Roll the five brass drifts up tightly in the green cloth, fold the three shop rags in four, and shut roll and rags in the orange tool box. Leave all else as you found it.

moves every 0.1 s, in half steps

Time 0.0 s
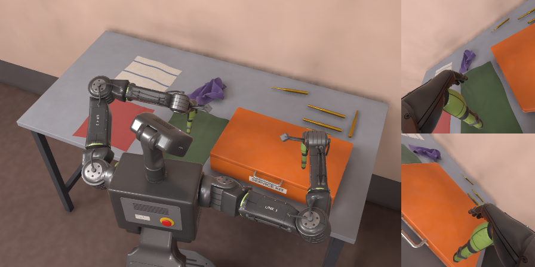C547 R593832527500600500519500598096t515488623i521606624m504606625r487607622l472604602e580797430 L485836575500600500482500402096t515512623i521394624m504394625r487393622l472396602e404785565

R497498500 L497498500
L486498502
L468496507500502500500
L445492512500506500500
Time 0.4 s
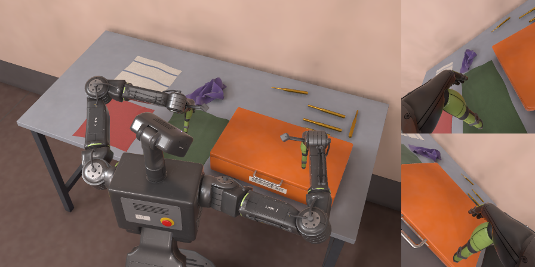C547 R593833527500600500519500598096t515488623i521606624m504606625r487607622l472604602e580797430 L481836576500600500481500402096t515512623i521394624m504394625r487393622l472396602e401786565

L422490516500508500500
L414490515500508500500
L410490513500508500500e407510476
L413490509500508500500
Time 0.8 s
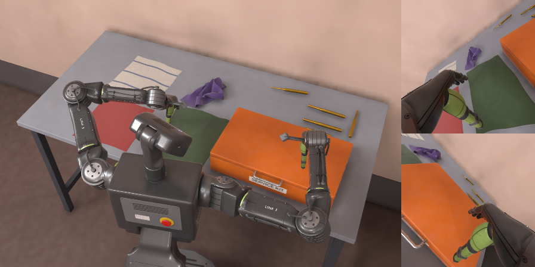C547 R593832527500600500519500598096t515488623i521606624m504606625r487607622l472604602e580797430 L462834579500600501475501403096t515512623i521394624m504394625r487393622l472396602e382788561

L412490507500506500500
L413492505499508502500
L414494503499508502500
L414494501498508499500
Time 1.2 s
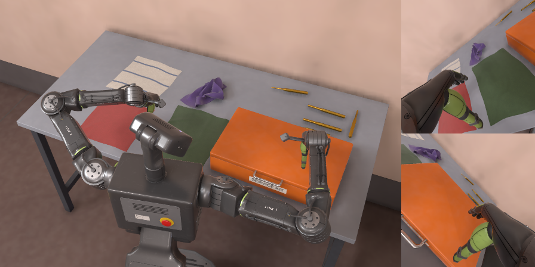C547 R593832527500600500519500598096t515488623i521606624m504606625r487607622l472604602e580797430 L444832580500600501469501405096t515512623i521394624m504394625r487393622l472396602e362793553

L416494497498508499500
L417496496499508502500e431522439
L419498494499506502500
L419498490500506500500
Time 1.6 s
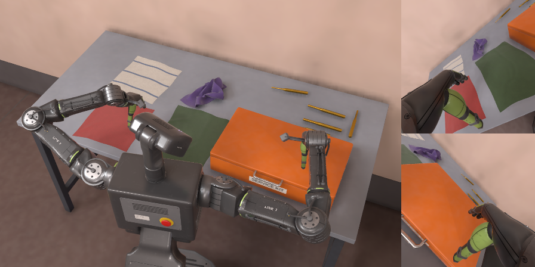C547 R593832527500600500519500598096t515488623i521606624m504606625r487607622l472604602e580797430 L426832579500600500464500407096t515512623i521394624m504394625r487393622l472396602e346799540

L419498487500508500500
L420498485500508500500
L421500481500506500500
R500498500 L420500475500506500500
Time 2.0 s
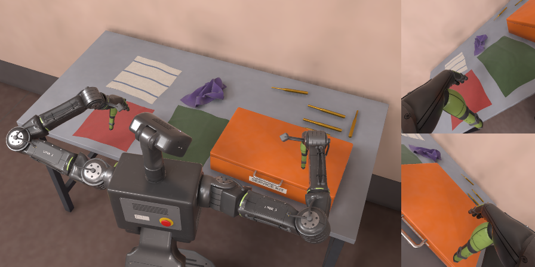C547 R593832527500600500519500598096t515488623i521606624m504606625r487607622l472604602e580797430 L409832575500600501459501409096t515512623i521394624m504394625r487393622l472396602e335808523

L419500472499508502500
L420498468499508502500
L421498466500506500500
L420498464500506500500
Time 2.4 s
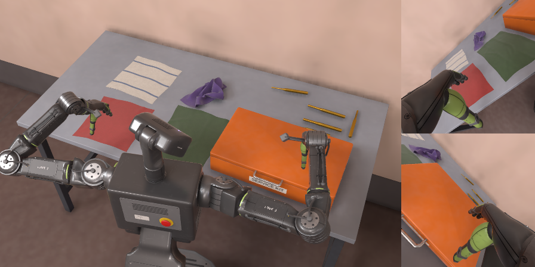C547 R593832527500600500519500598096t515488623i521606624m504606625r487607622l472604602e580797430 L392832567500600501454501411096t515512623i521394624m504394625r487393622l472396602e329816504

L420498461499508502500e494544425
L428500464497508500500e499542438
L438500466
L451500473499504502500
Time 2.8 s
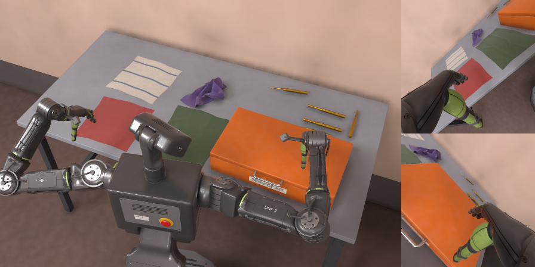C547 R593832527500600500519500598096t515488623i521606624m504606625r487607622l472604602e580797430 L377832559500600500450500413096t515512623i521394624m504394625r487393622l472396602e328825489

L465500480
L481500489
hold
hold
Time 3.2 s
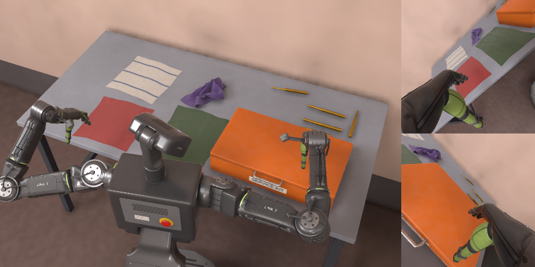C547 R593832527500600500519500598096t515488623i521606624m504606625r487607622l472604602e580797430 L373832556500600500449500414096t515512623i521394624m504394625r487393622l472396602e329828485

hold
L499500502
B500499501
B502493509
B506481524
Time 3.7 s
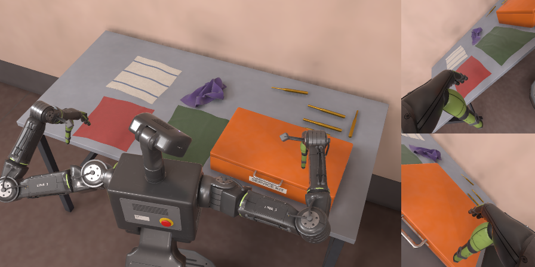C547 R593832528501600500518500598096t515488623i521606624m504606625r487607622l472604602e582797431 L373832555500600500450500413096t515512623i521394624m504394625r487393622l472396602e330828484

L507496505500502500500 B511469540
B515459553
L512496504 B518452562
B520447569
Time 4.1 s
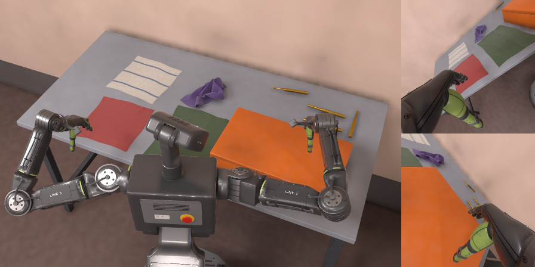C547 R601832551500600500503500600096t515488623i521606624m504606625r487607622l472604602e604797454 L380832545500600500463500407096t515512623i521394624m504394625r487393622l472396602e346827469

B521445571
B520447568
B518452563
B515460553
